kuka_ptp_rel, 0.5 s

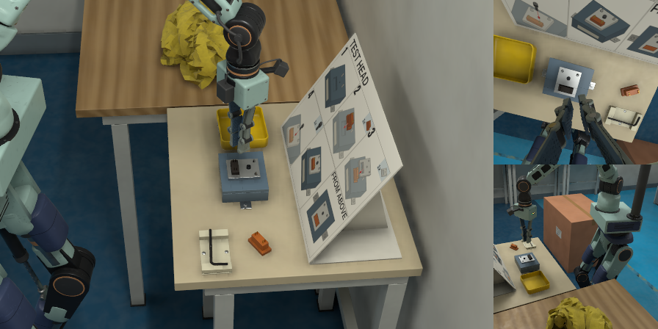R joints -44 42 -38 100 32 50 128, 515 141 950, -1 0 -100, 69 -72 -1, 14. Torso joints 411. Base. Camera 663 -1117 2082, -8 72 -69, 99 13 3

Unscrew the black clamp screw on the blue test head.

PTP_REL {A1 -4.11, A2 7.99, A3 -2.03, A4 -4.01, A5 8.02, A6 -0.33, A7 25.50}
